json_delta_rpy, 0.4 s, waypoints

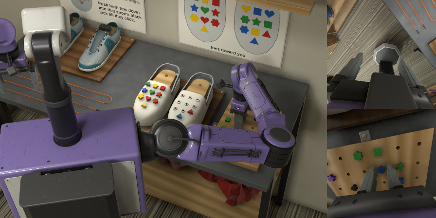R 374 -539 17, 0 0 -100, 83 -56 0, 29. L 439 175 246, 0 0 -100, 0 -100 0, 94. Base. Camera -782 -146 1263, 71 -8 -70, -15 -99 -4

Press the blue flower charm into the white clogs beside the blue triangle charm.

{"right": {"position": {"x": 0.1, "y": -0.2, "z": 5.8}, "grip": 0.00}, "left": {"position": {"x": -0.1, "y": 0.2, "z": 0.0}}, "base": {"forward": 0.3, "left": 0.1, "turn_left": 0.0}}
